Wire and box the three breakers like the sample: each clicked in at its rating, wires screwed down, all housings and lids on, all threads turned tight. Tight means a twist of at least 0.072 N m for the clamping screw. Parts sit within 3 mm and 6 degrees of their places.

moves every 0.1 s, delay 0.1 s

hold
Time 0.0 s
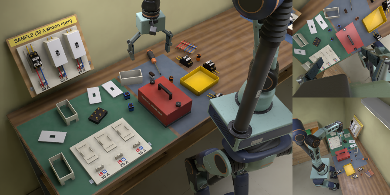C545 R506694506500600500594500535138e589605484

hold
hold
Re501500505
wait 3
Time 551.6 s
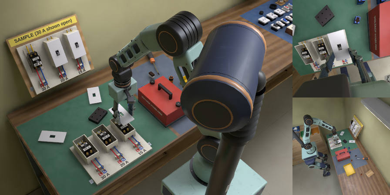C545 R480746469500600500579500562057e522613423

R501511497
R501505499
hold
hold
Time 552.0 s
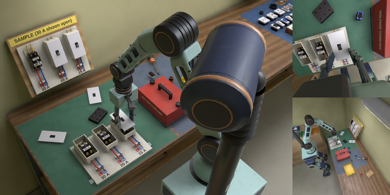C545 R481749468499600500579500562057e521614424

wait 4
R499504501e495503499
R499508501
R500512500
R500514500
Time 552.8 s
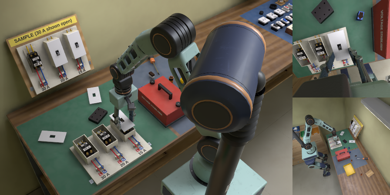C545 R480751468499600500579500562057e519615424

R500513500
R500510500
R501508499
R501508499
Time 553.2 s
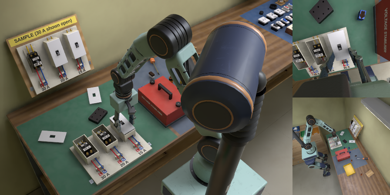C545 R480756468498600502579500562057e517617426

hold
hold
hold
R501506499498499498513
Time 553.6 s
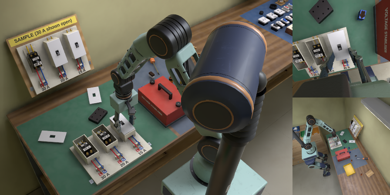C545 R480756468499600502579500562057e517617426

hold
hold
hold
hold
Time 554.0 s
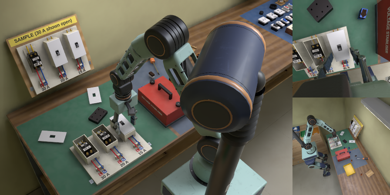C545 R481757468500600500578500562070e515618427

hold
R498499503500500501500
R496498505501501502500
R494497508502501502500
R493496510503500502500
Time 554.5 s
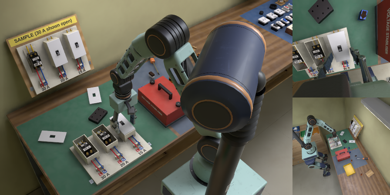C545 R479757469498600501579501562070e516618427

R493497509503500502500
R495498507
R497499503
hold
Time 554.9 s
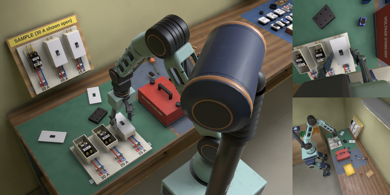C545 R477756473496600504579500562070e516618427

R500500500
R500500500500500500460
R500500500500500500460
R500500500500500500460
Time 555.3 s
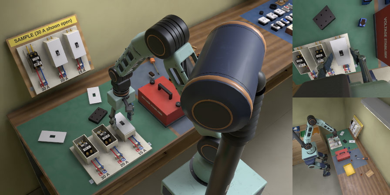C545 R477756473496600504579500562067e516618427

R500500500500500500460
R500500500500500500490
R500500500500500500490
R500500500500500500490
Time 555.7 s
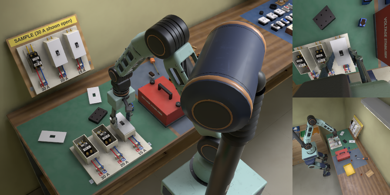C545 R477756473496600504579500562057e516618427

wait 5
R500499500
R501499499
hold
R501500499
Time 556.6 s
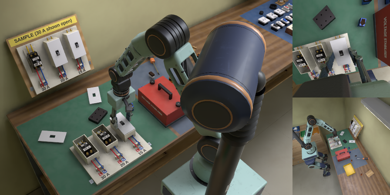C545 R477755473496600504579500562057e516618427

R501500499
hold
hold
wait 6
R500501500499500499500
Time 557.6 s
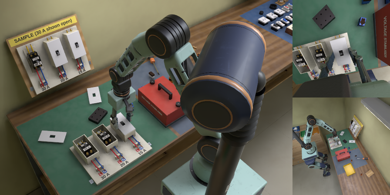C545 R477755472496600504579500562057e516618427

R500502500498500498500
R500503500497500498500
R500503500498500498500
R500504500499500499500
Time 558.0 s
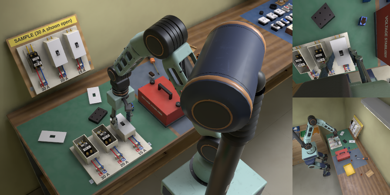C545 R477756473500600501579500562057e514619429

R500504500
R500504500
hold
R500504500500500500500
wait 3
R500504500500500500513
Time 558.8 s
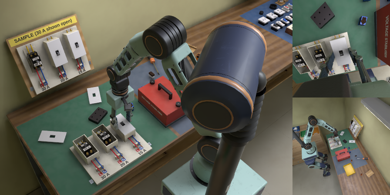C545 R477756473500600500579500562057e514620429

hold
R500503500
hold
hold
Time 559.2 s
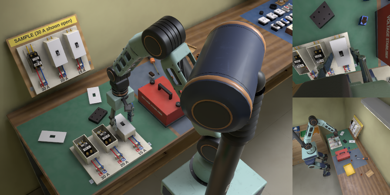C545 R477758473500600500579500562070e514620429

hold
R500497500
R499492500
R498485503501501500500
R495479508501503501503
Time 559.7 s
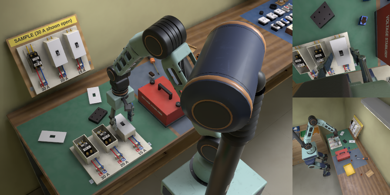C545 R477755473500600500579500562070e515619428

R487476517503507502500
R478477529505511503500
R468482541507515504500
R462488550508518504500
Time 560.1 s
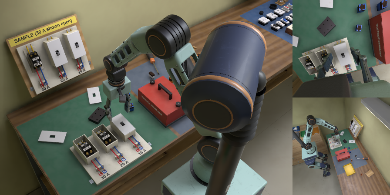C545 R472746480497600505584500554073e516618426

R459497555509518504500
R459506554508516503500
R461516552506512502500
R465523547504507502500
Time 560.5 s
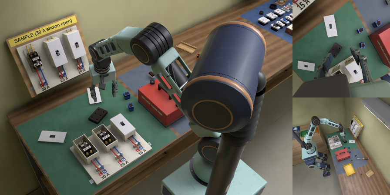C545 R452745505495598518596499528073e500633435

R473527537503503502500
R481527526
R489521514
R495513505
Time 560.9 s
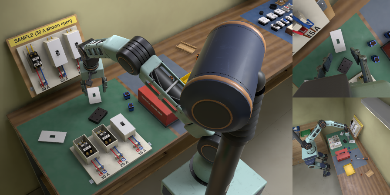C545 R442756519495598521597500524073e493648443

R499506501
hold
hold
hold
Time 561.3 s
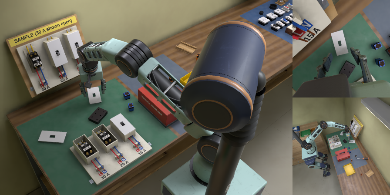C545 R441758520495598521597500524073e493649444

hold
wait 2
R500505500
R500511499
R500518499
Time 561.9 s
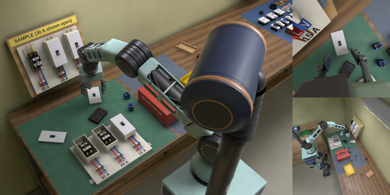C545 R441760520494598521597500524073e493650444

R500521499
R500519500
R500514500
R500509500
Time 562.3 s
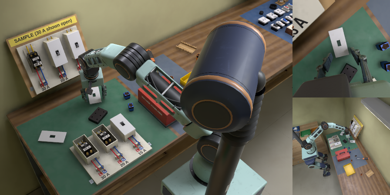C545 R441768519495598521597500524073e491654445

R500505500
hold
R500501499
R500500499500500500460
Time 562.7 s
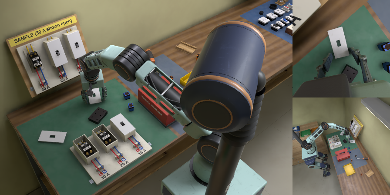C545 R441770519494598521597500524073e491655446

R500500500500500500460
R500500500500500500460
R500500500500500500460
R500500500500500500490
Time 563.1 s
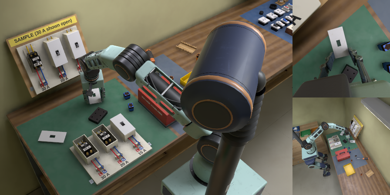C545 R441769519494598521597500524057e491655446

R500500500500500500490
R500500500500500500490
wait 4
R500498500
R500494499
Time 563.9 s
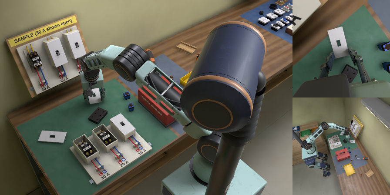C545 R441769519494598521597500524056e491655446

R502486497
R505479494
R509471489
R512467482
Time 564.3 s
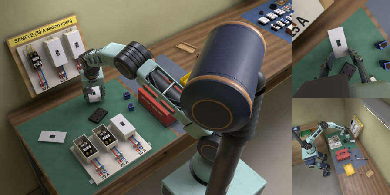C545 R443763517494597521597501524056e493647442

R512466472
R510468463
R507472453
R503477445499499499500
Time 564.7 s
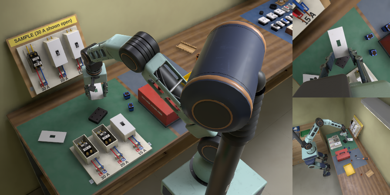C545 R447748504494597522597501524056e499631430

R501482438499496499500e511473458
R499487435500493499500e513476460
R499493434500489499500e516479465
R499497434499486499500
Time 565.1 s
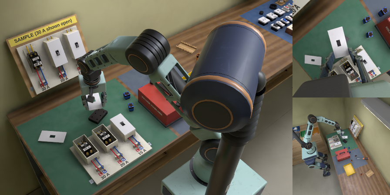C545 R448742481493597522595501530056e504622416

R499500433499484499500
R499502435500484500500
R499507441500486500500
R499511452499489500500
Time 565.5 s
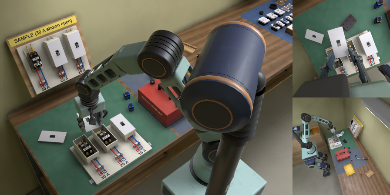C545 R448741452488597520586500550056e512615404

R499515467499492499500
R500517480499495500500
R500516490499497500500
R500511498
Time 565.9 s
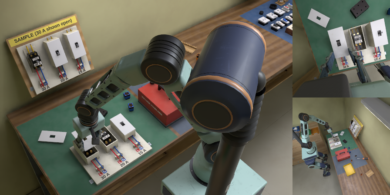C545 R448748436486597518579500561056e511615399

R500506500500500500500
hold
hold
hold
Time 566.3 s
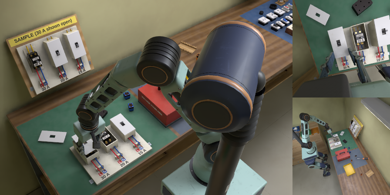C545 R448750436486597518579500562056e509616399

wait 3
R499502500
R499504500
R500506500500500501500
R500507500
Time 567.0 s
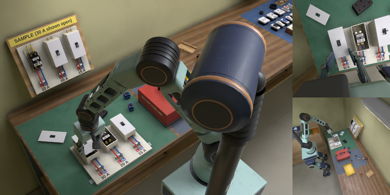C545 R447751436486597518579500562056e509616399

R500507500
R500505500
R500502500
hold
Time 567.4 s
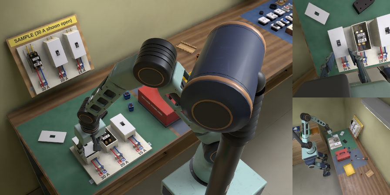C545 R447754436485597517579501562056e507617400

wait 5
R500501500
R500502499
R501502499
R501503500
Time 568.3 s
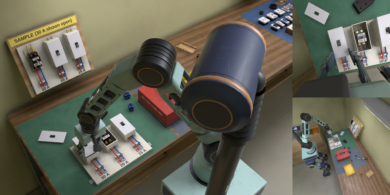C545 R447755436485597517579501562056e507618400

R500503500
R500504500
R500505500
R500506500
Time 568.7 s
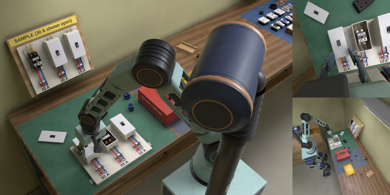C545 R448756435485597518579501562056e506618400

hold
hold
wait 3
R500505500500500500513
hold
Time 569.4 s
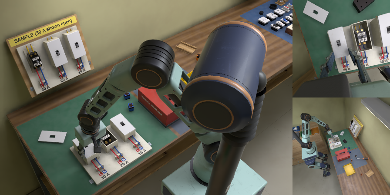C545 R448756435486597518579500562058e505619400

hold
hold
hold
R499500500
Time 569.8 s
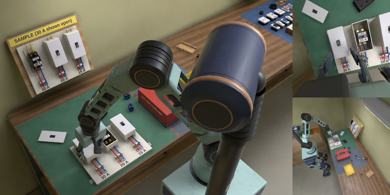C545 R447757435486597518579500562070e505619400

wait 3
R501497500
R501493499
R499486499
R496480502499498500503
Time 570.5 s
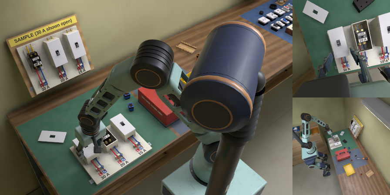C545 R448756435486597518579501562070e506618400

R487476509498492498500
R476477516497487497503
R461482525496481496500
R451488532496476495500
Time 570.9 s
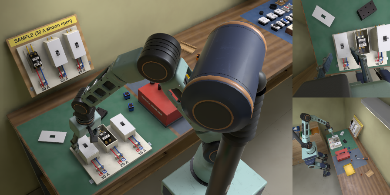C545 R440745440486598513569500572073e507618408

R446497536496474494500
R447505535496474494500
R450512533497475495500
R454517530499478495500
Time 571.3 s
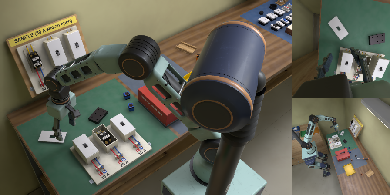C545 R417745455494600502537500593073e491637424

R461522525500481496500
R468524520500485498500
R479521514500490499500
R488514507501495500500
